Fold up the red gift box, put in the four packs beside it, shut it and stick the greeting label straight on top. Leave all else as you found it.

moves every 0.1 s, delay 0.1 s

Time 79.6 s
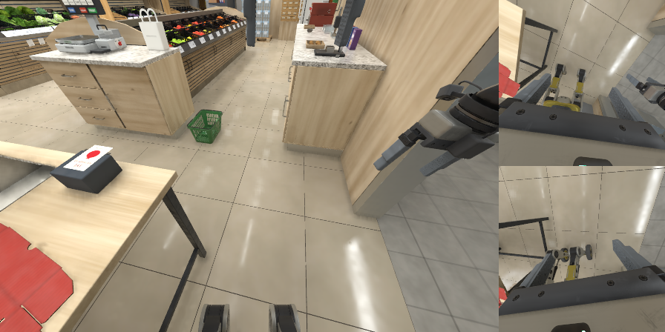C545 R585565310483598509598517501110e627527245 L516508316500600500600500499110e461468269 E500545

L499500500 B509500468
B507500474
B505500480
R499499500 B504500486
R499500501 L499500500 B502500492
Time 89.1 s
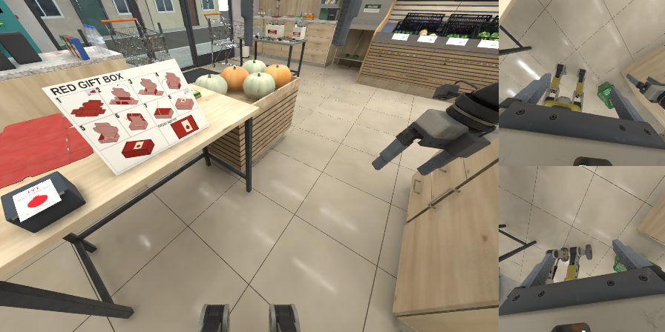C545 R584565311483598508598517502110e628527238 L515508316500600500600500499110e462468269 E500545

B542504585
B541504584
B541503583
B540503582
B539503579
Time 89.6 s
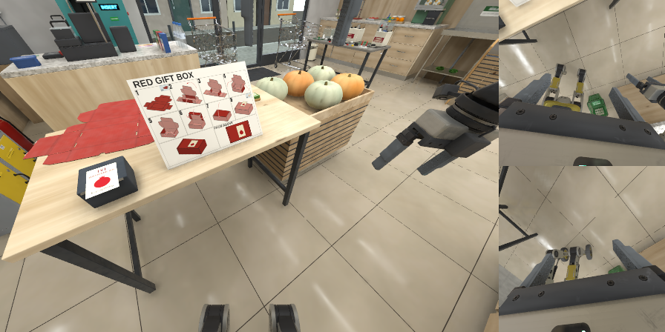C545 R584565311483598508598517502110e628527238 L515508316500600500600500499110e462468269 E500545

B537503576
B535502572
B533502568
B531502564
B529501559
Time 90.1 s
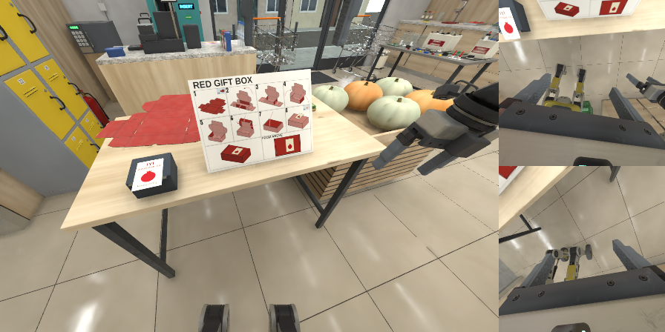C545 R584565311483598508598517502110e628527240 L515508316500600500600500499110e462468269 E500545

B527501554
L501500499 B524501549
B521501543
R500499499 B517501536
B514500530
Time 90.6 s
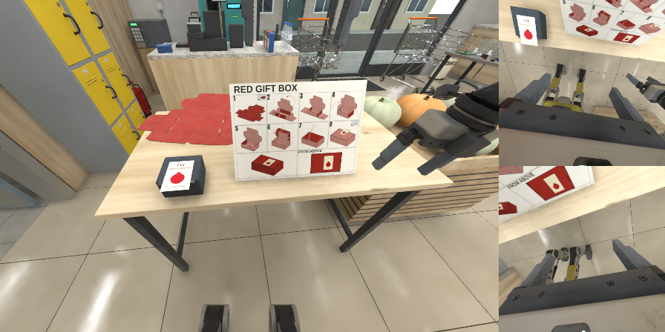C545 R584565311483598508598517502110e628527242 L515508316500600500600500499110e462468270 E500545

B511500523
R501500499 B509500517
R501500499500501500500 L501500500 B505500510
hold
hold
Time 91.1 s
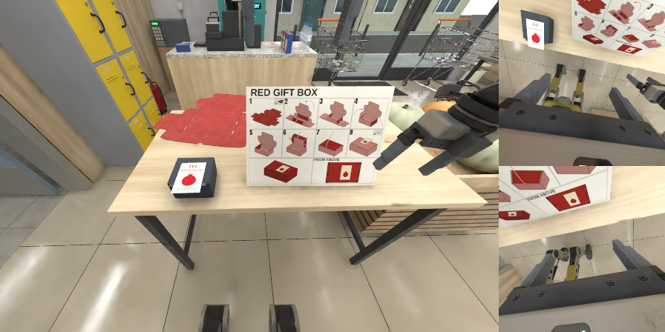C545 R585565311483598508599517501110e628527244 L515508316500600500600500499110e461468270 E500545

hold
L500500500
hold
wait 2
L501501500500499499500
L504503500499498497500
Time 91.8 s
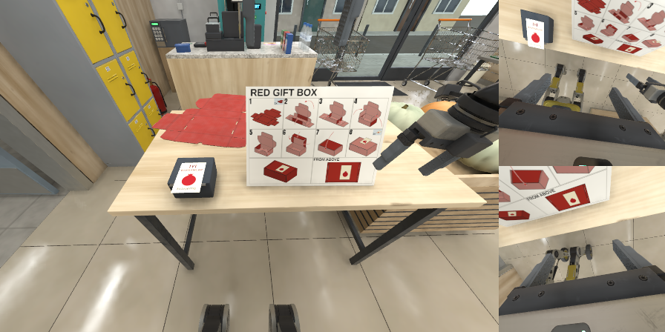C545 R585565311483598509598517501110e628527244 L515508316500600500600500500110e461468270 E500545

L508505500497497494500
L513507499495496491500
L517508498494494488500
L520507497492491485500
L524506496490489482500
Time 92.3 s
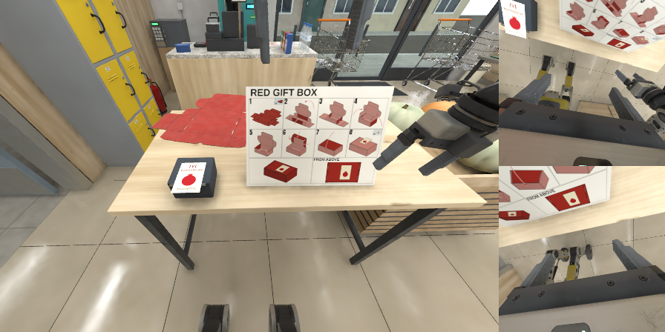C545 R585565311483598509598517501110e628527244 L522511315516599493598485508110e459469273 E500545

L527504495487486480500e482510516
L529500494484484479500e479513518
L529495494480481477500e478514518
L529489495476479476500e476516518
L527482498471477476500e475519518
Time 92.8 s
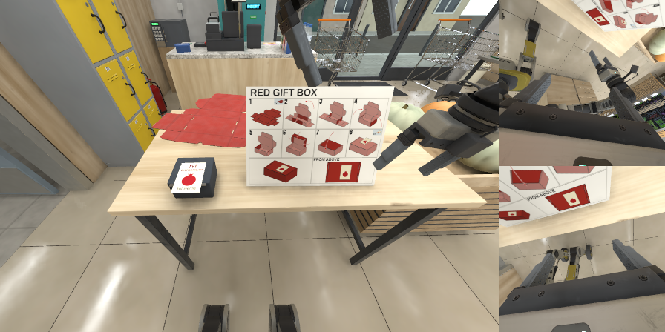C545 R585565311483598509598517501110e628527244 L537511312556580477579458545110e449475281 E500545

L523476502467475476500e473522518
L517470508462474476500e471524517
L510466515458473476500e470527516
L501465523453473477500e468530514
L491466531449474477500e468532512
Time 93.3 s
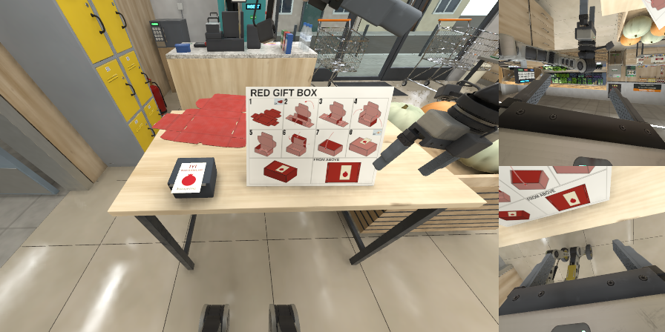C545 R585565311483598509598517501110e628527244 L546496316593528476529485595110e435486291 E500545

L481470539446475478500e467533509
L472478546443476478500e467535506
L463489550440478478500e467537503
L455501552439479478500
L448513550439480477500
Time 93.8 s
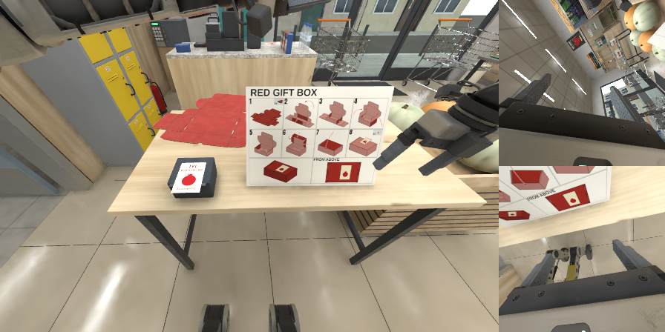C545 R585565311483598509598517501110e628527244 L532485339597483518501576565110e418504295 E500545

L444526546440480478500
L441538541441481479500e471532489
L440547532443480479500e470526484
L439554522445479480500e472523482
L440558512448478483500e475517481
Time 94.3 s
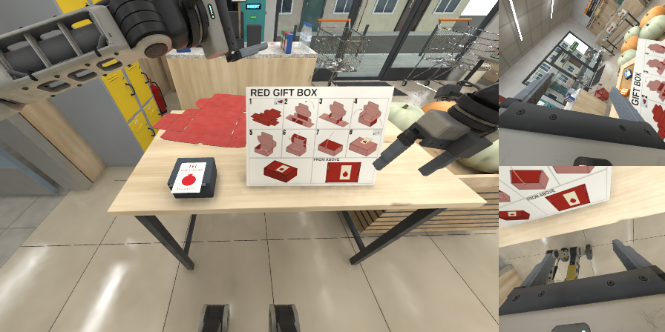C545 R585565311483598509598517501110e628527244 L501503360575497567532589468110e401521290 E500545

L441560502450477486500e477511480
L443561491453476488500e478505478
L444558482456475490500
L446554474459475492500
L450549467462476495500
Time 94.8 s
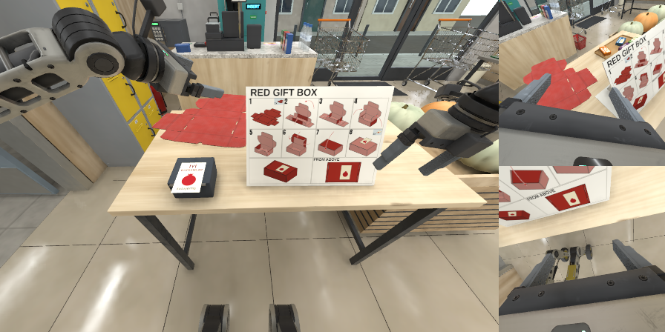C545 R585565311483598509598517501110e628527244 L470534357547548574571529436110e388527278 E500545

L454543462464477497500
L457537459467477498500
L461530457470479500500
L465524456473481501500
L470519458476483502500
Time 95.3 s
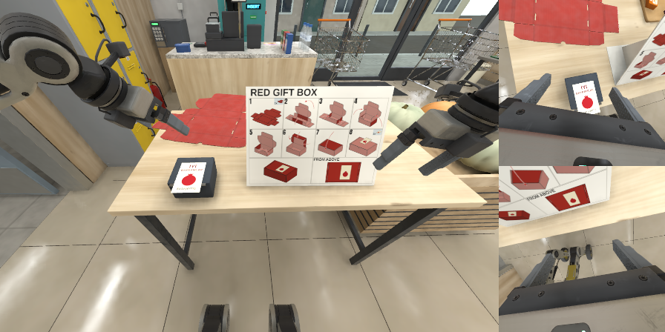C545 R585565311483598509598517501110e628527244 L447555335524585547593493465110e380527267 E500545

L474515462479485503500
L478511466482487503500e495494488
L482507470485489502500
L486504475489492502500
L489503482491494502500
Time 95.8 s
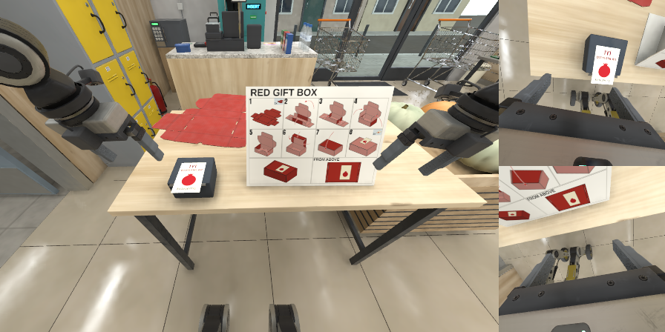C545 R585565311483598509598517501110e628527244 L435561316512597521599490493110e376525259 E500545

L493502488494496502500
L496501494497498501500
L499501498
hold
hold
hold
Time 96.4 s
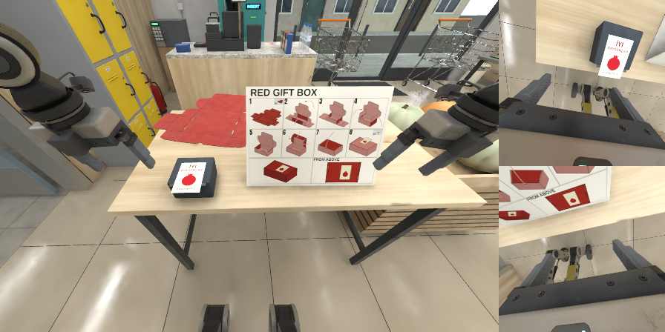C545 R585565311483598509598517501110e628527244 L432562311509599514600491498110e375525257 E500545

R491487499501488505460
R483474498502475511460
R479468498502470514460
R479468497501470514472
R480468497502469513500
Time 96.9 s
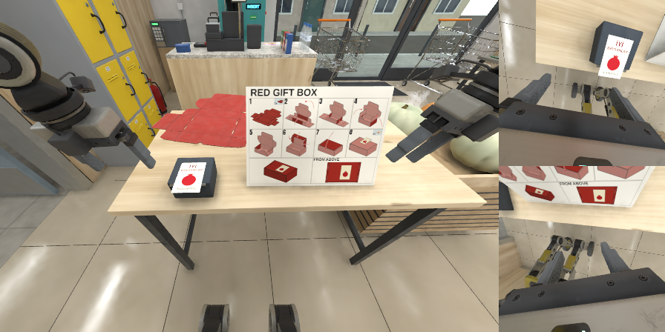C545 R578554310466594502589532534056e627526247 L432562312509599514600491498110e375525257 E500545

R480469497502469513500
R481469496502470513500
R481468496502470513500
R482468496502470514500e487494527
R482469495501470514500e485493528
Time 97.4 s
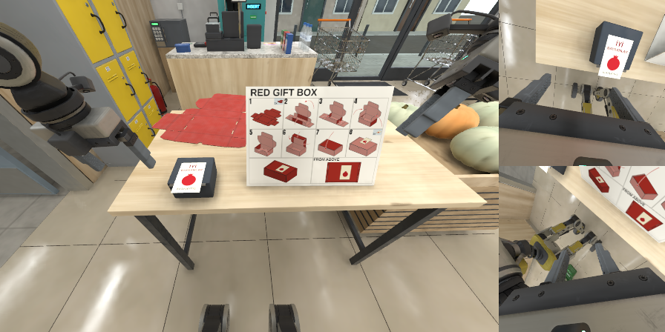C545 R567537308449584480547546575050e623525259 L432562312509599514600491498110e375525257 E500545

R483469495501471513500e484487526
R484471496502473512500e486475518 L500500499
R490481497502483508500e492477508
R497492499501494503500e497489502
hold
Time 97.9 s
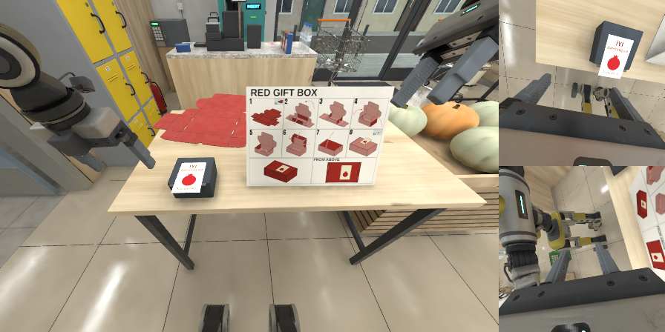C545 R560524306446574460501549587050e616517270 L432562311509599514600491498110e375525257 E500545

hold
hold
R500501500500500500500 B506500500
B518500501
L500501502 B532500502
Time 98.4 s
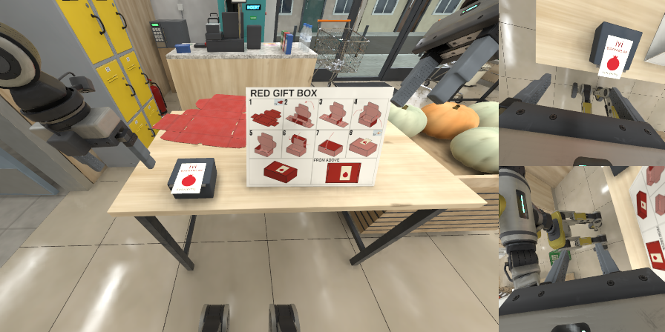C545 R560524306446574460501549587050e616516269 L432562312509599515600491498110e375525257 E500545

B544500503
B554500504
B560500504
B563500504
R500500500 B561501504
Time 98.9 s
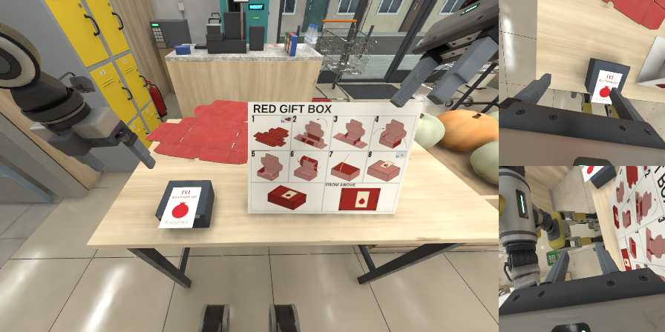C545 R560524306446574459501549587050e616516266 L432562311509599514600491498110e375525254 E500545

B557501504
B549500504
B539500503
B527500502
B513500501
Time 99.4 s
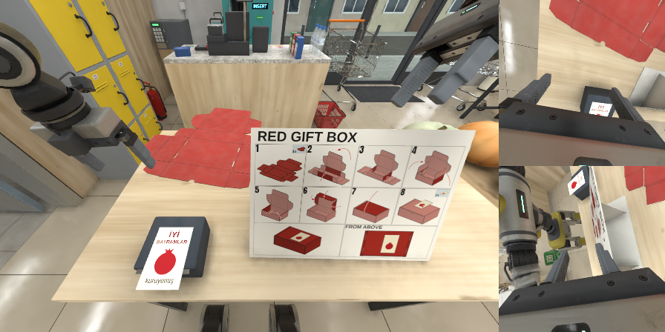C545 R560524306446574459501549587050e616516268 L432562311509599514600491498110e375525255 E500545

hold
hold
R500510505500500499500 L508509515502502501500 B501500500
R500522512 L516520532503503501500
R500528514500500498500 L520525540504504501500
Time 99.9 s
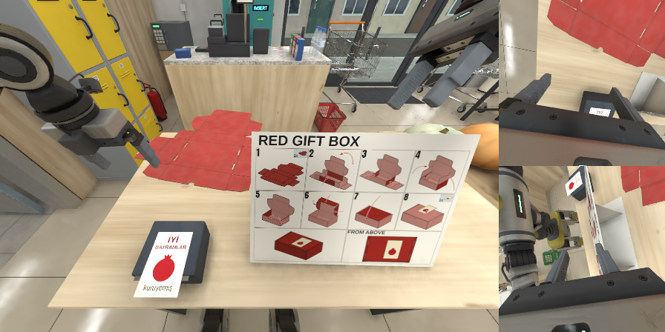C545 R560526308447574459502549587050e616517270 L434565316508598516600492496110e376526259 E500545

R498526509 L520524538504504501500
R494524502 L520523537505504502500
R491525497500499499500 L520524539505504502500
R489524492 L520524539505504501500
R489521489 L519523538505504501500e523508525
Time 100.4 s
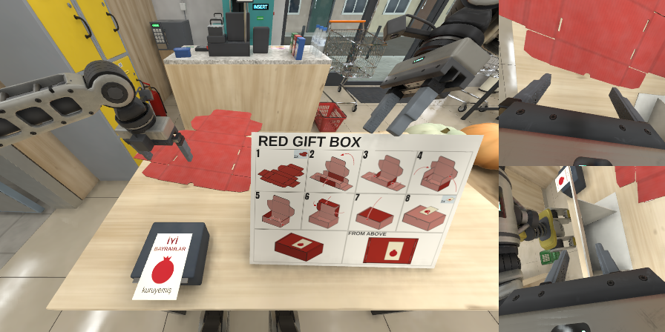C545 R557540309449576459502549587050e616521271 L445578336507597522599495488110e386531275 E500545

R491516491 L519523538505504502500e524505524
R494510495500501500460 L520523539505504502500e527508524
R497504498500501500460 L520523539505504501500
R499500500500500500463 L518522536504504501500
L511514522503502501500
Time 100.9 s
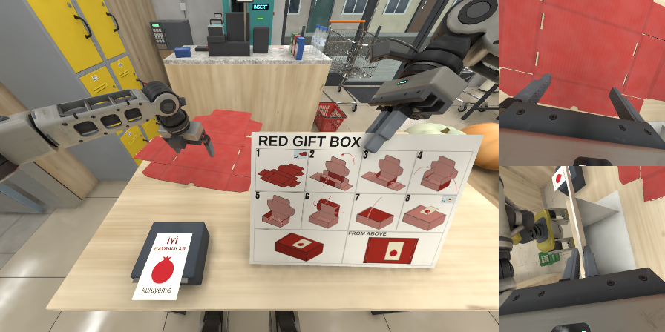C545 R554546306449576460503549587002e618524269 L456590356507596529598499481110e399535288 E500545

L504505508
hold
hold
R515490496500503500500
R531482491500507500500e514493476
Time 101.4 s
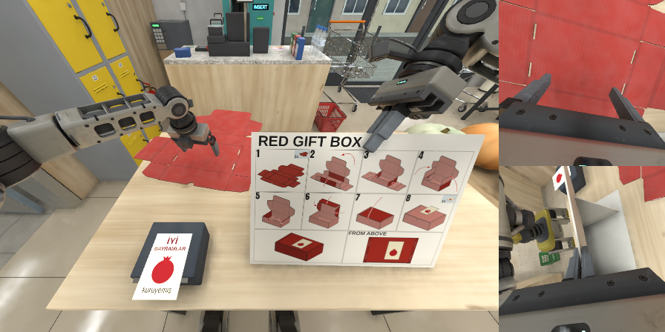C545 R554546306449576459503549587003e617524269 L458593360506595530598500480110e404537291 E500545

R544485487500510500500
R549494486500512500500
R552499486499515500500
R552499486499517501500
R552499486499519501500
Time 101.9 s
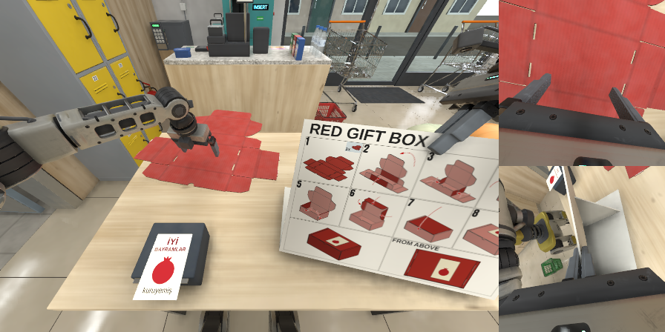C545 R579542299441576472522548585003e626524251 L457593360506595531598500480110e404537291 E500545

R552500487500521500500
R552500487500522500500
R552499487499522500500
R553499487499523500500e501505470
R553499487499525500500e500506473
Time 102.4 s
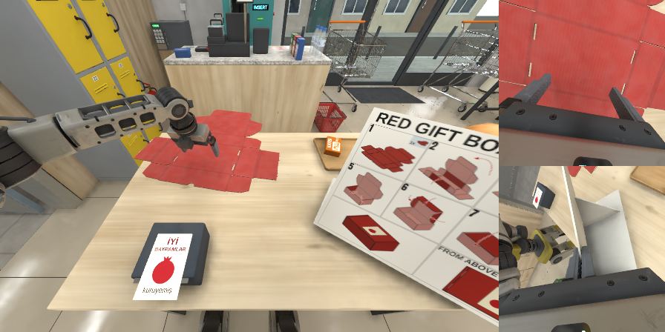C545 R607542292435576497554549569003e629526229 L457593360506595531598500480110e404537291 E500545

R553499487500526501500e499505475
R553500488500526501500e498503479
R553500488500527500500e498502482
R552499489500528500500e498502487
R551499490500528501500
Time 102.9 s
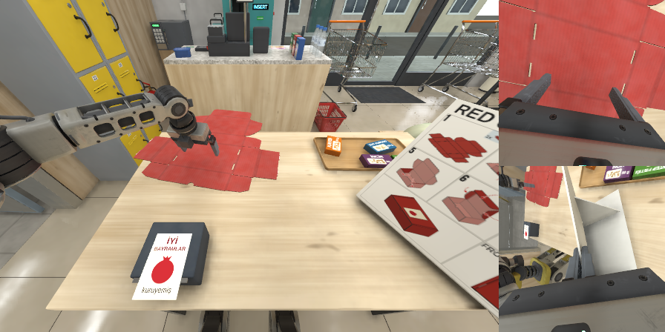C545 R636541285442576529580548535003e628527216 L457592360506595531598500480110e404537291 E500545

R551500490500527501500
R550499491500527500500
R548500491500527500500
R545505491500526501500
R540510492500523501500
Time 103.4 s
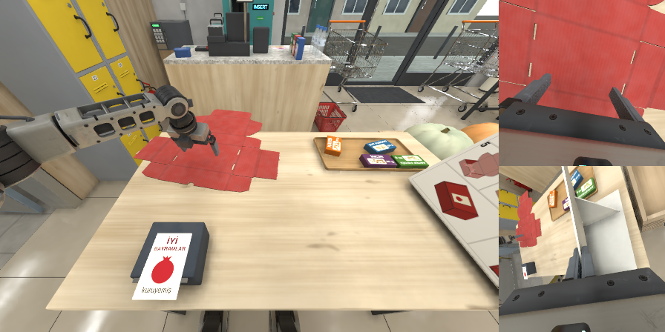C545 R663542279463576554587548492003e628527212 L457592360506595531598500480110e404537291 E500545

R524511496500514500500
R508509500500504500537
R499505501
hold
hold
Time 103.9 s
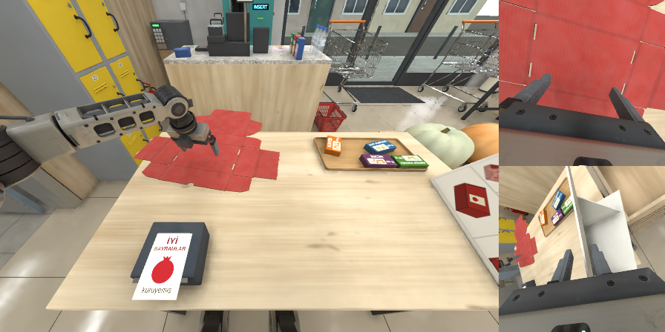C545 R671546278472575560584549477040e627527211 L457592360506595531598500480110e404537291 E500545

R501498498
R504489492
R507480484
R509475480
R509476481
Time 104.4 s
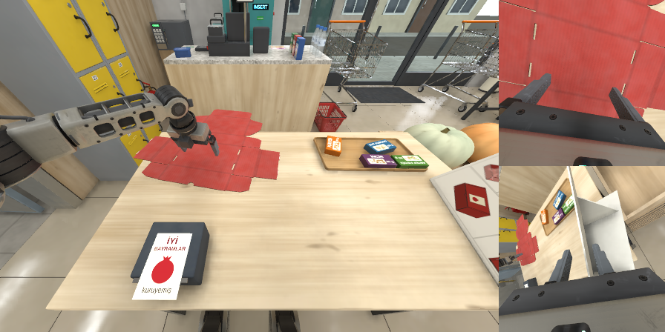C545 R673540273472575560584549478040e628526212 L458592360506595531598500480110e404537291 E500545

R505486488
hold
hold
hold
R481490500499500499510e497500479 L500516499
R461482499497499498500e491498461 L499531497
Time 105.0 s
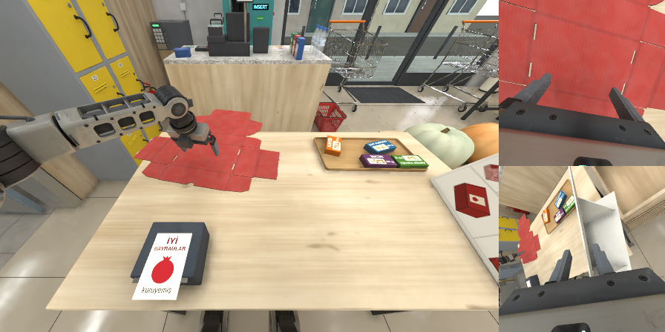C545 R675535269472575559584549478040e628524215 L458592360506595531598500480110e404537291 E500545

R446484498495497497500e485491453 L498531496
R439493499494495497500e482489455 L499517499
R435502502493494497500 L500509500
R435510508493494496500 L500506500
R438517515493494496500 L500507500
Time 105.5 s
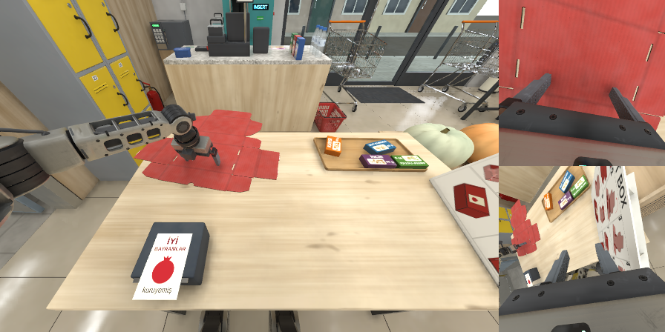C545 R648531269474582551588542478050e621521194 L457604359506595531598500480110e405542290 E500545

R442522521493494496500 L501506500
R444525524493495496500 L506507496
R444526526492495496500 L515507490500498500500
R444526526492494497500 L522507484499497500500
R445526526493494497500e514499532 L525507481498497500500
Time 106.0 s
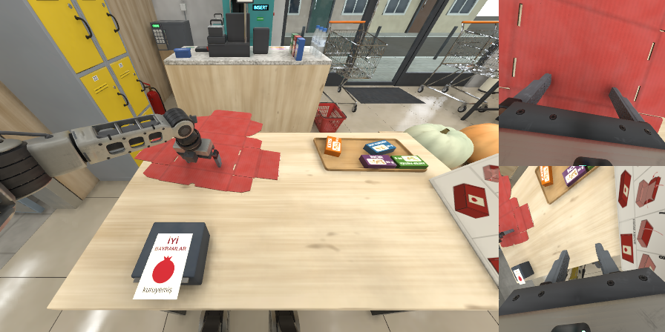C545 R617542280477590536593531482050e621520194 L459605358506595532598500481110e405543291 E500545

R445525525494495496500e515502541 L525507481498497500500
R445524525493495496500e516506553 L525507481499497500500
R446525525493495496500 L525507481499497500500
R446525526494495496500 L525507481498497500500
R446525525493495496500 L524507481498497500500
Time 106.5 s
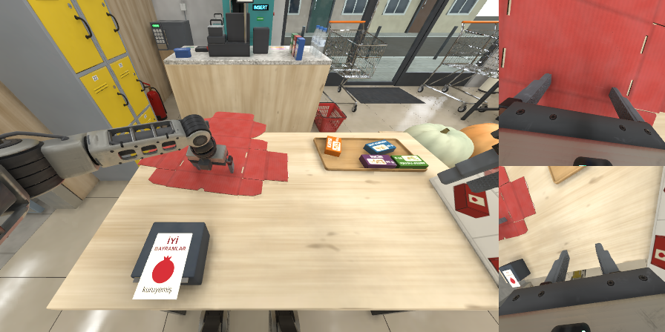C545 R588555293481596522597522488050e629522219 L471605350504594533599500487110e409544293 E500545

R445524525493495496500 L524507481498497500500e515502507
R445524525493495496500e479524581 L525507481498497500500
R446524526494495496500e471519574 L524507482499497500500
R446524526494495496500e463517568 L524507482499497501500
R445525525493495496500e455516563 L525507480498497500500
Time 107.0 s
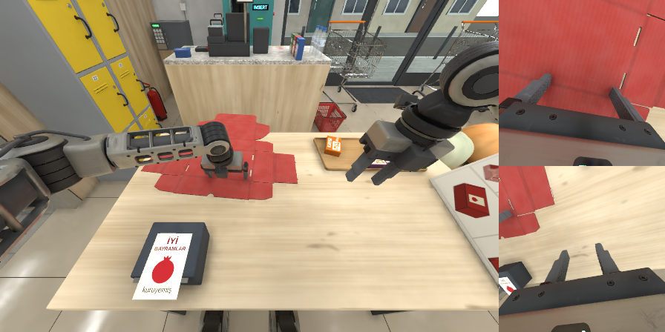C545 R559568307487599508599513494050e622534261 L483605341502594533600500493110e416545296 E500545

R459519518495496497500 L525507480498497500500
R481508508 L524507480498497500500
L519507484498498500500
R501500500 L510507490
L504507495
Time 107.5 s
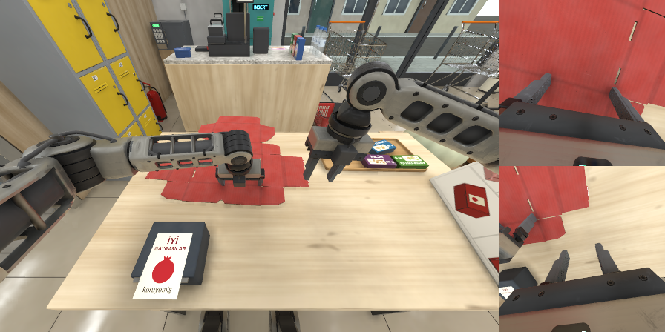C545 R543576314492600501600508499050e608539280 L494605334500595532600500499109e424547298 E500545

hold
hold
L501508497
L501510497
L505511494499500500500
L512511490498499500500
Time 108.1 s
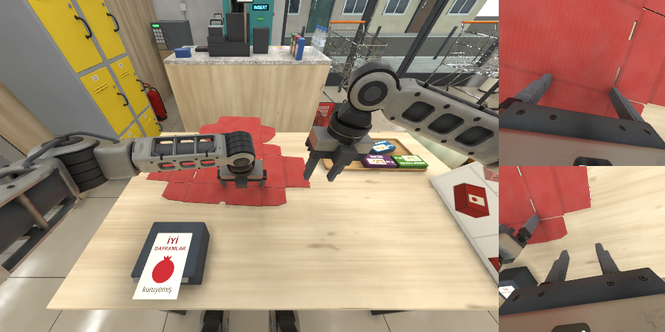C545 R543576314491600501600509499050e608539280 L495605333500595533600500499109e425547298 E500545

L518511486498498500500
L521511484
L520511483497499500500
L520511483497498500500
L520511483
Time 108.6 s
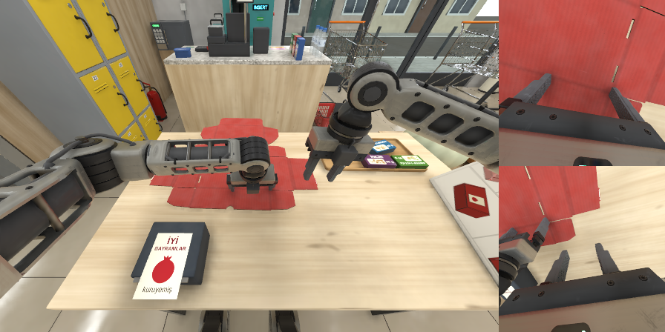C545 R543576314491600501600509499050e608539280 L503605328499594533600500503110e431549299 E500545

L520511483498499500500
L515511486
L509511490497500500500
hold
L503511495
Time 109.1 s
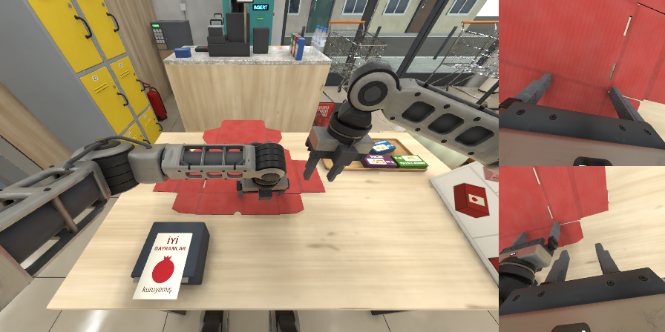C545 R543576314491600501600509499050e608539280 L509605324498594533600500506110e438550300 E500545

hold
L506511493
L513511490e512502500
L514507489
L509502492498501500460
L501484495498501500460
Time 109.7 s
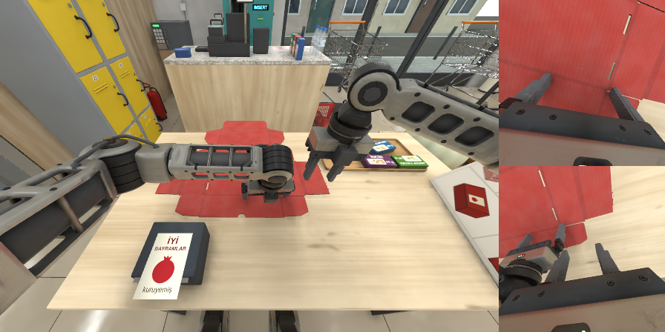C545 R543576314491600501600509499050e608539279 L512605321498595532600500506108e441550300 E500545

L494460498498500500460
L479453499497500499481
L459465497494501498500
L445478496492502498500e443490491
L440484495492502498500e440490485
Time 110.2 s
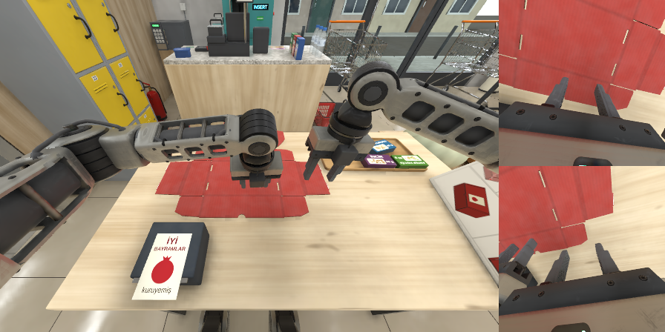C545 R543576314491600501600509499050e608539279 L501588319501597526600498504050e432543301 E500545

L440486494492502498500
R500500500 L440487494491502498500
L439488495491502498500
L439488495491502498500
L439488495491502498500
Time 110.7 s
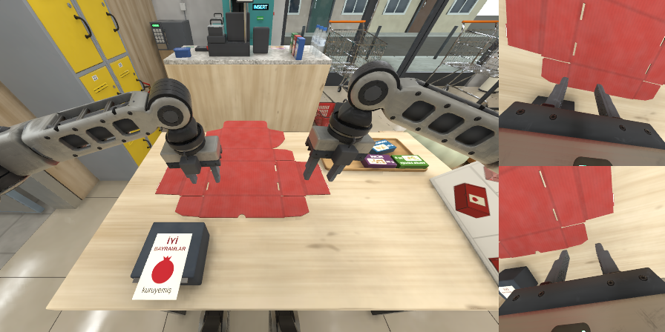C545 R543576314491600501600509499050e608538279 L469580317506599511600494501050e401539289 E500545

L440487494491502498500
L456490496494501499500
L480496498
L496500500499500500500
hold
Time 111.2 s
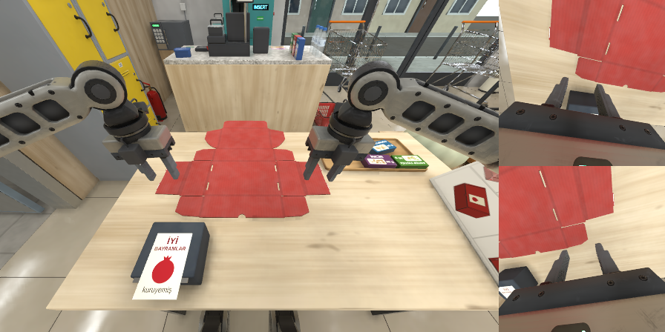C545 R543576314491600501600509499050e608538279 L447575315509600501600491499050e385536274 E500545

hold
R498511500 L502511500
R496528499 L504529499e501507499
R494540499 L506541499
R494543499 L506543499
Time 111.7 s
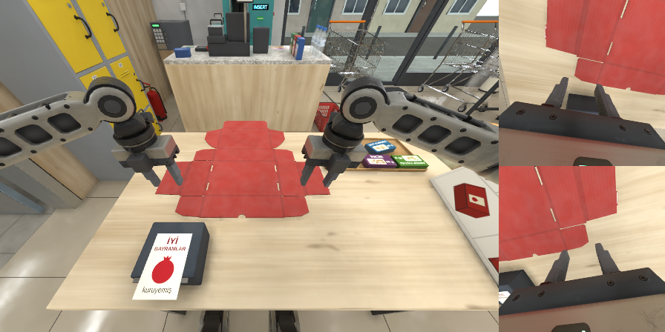C545 R541583314491600501600509499050e608541279 L448584315509600500600491499050e385538274 E500545

R495543499 L505543499
R496543500 L504542500
R497534500 L503533500
R498519500 L501520500
R499510500 L500510500
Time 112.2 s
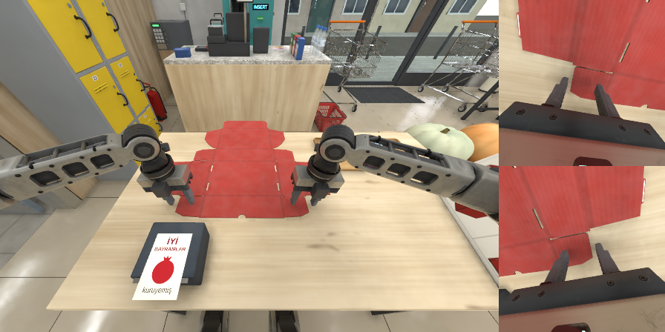C545 R539604314492600500600508499050e606550277 L451604314509600500600491499050e387546273 E500545

R500508500 L501508500
R500506500 L501506500
hold
hold
R499503500 L501503500
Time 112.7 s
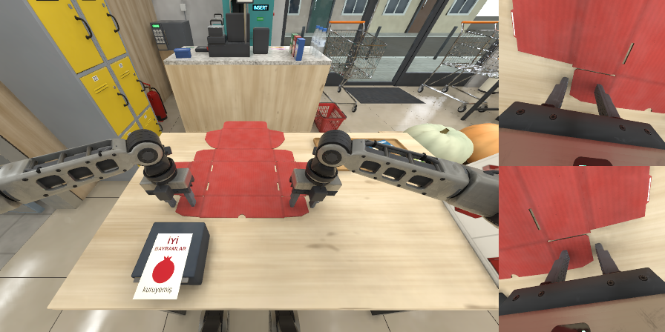C545 R539606314492600501600508499050e606552277 L451606315508600500600492499051e387548273 E500545

R498502499 L502502499
R493502499 L506502499
R489502499 L511501499
R490501499 L510501499
R494501500 L505501500
